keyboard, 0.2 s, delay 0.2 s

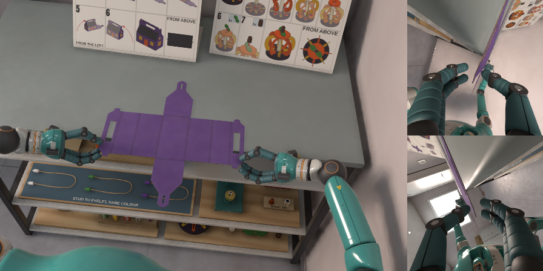R 161 970 652, -90 30 30, 19 92 -35, 17, tips 0 -18 146, 12 17 147, -12 17 146. L -256 968 692, 94 30 15, 24 -92 31, 23, tips 0 20 144, 12 -20 146, -12 -20 146. Base. Camera 970, 4 79 61, 100 -5 0

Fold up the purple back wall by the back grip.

R> a4 w2 x17 thumb 0 6 -2 index 0 -4 -2 middle 0 -4 -2 L> d5 x9 thumb 0 0 2 index 0 0 1 middle 0 0 1
